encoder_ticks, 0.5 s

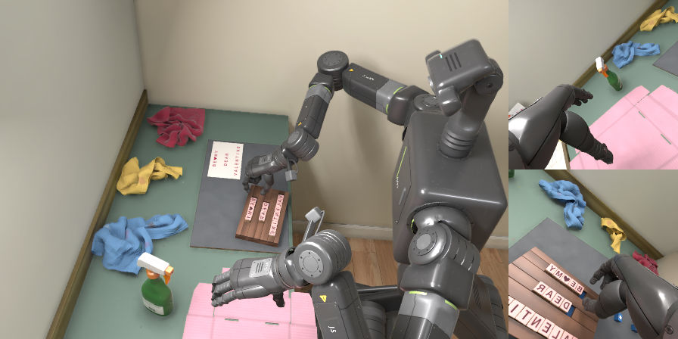R joints 89 41 -105 124 36 -73 90, 450 -106 71, 3 1 -100, 100 9 3, 16, tips 15 25 124, 15 68 126, 6 44 74, -10 40 66, -22 39 60. L joints 35 68 6 132 73 -103 37, 377 350 275, 0 0 -100, -100 0 0, 96, tips 15 12 123, 21 -106 124, 4 -106 125, -13 -107 122, -28 -104 102. Torso joints 240. Base. Camera 337 762 1014, 10 -71 -70, -97 -22 8
3064,2515,858,3454,2456,1214,3074,16,15,25,124,15,68,126,6,44,74,-10,40,66,-22,39,60,2449,2824,2116,3548,2876,874,2474,96,15,12,123,21,-106,124,4,-106,125,-13,-107,122,-28,-104,102,240,0,0,2048

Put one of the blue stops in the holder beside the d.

3226,2752,679,3423,2732,1663,2425,16,15,25,124,15,68,126,6,44,74,-10,40,65,-21,40,60,2452,2825,2115,3547,2878,873,2474,96,15,12,123,21,-106,124,4,-106,125,-13,-107,122,-28,-104,102,239,0,0,2048
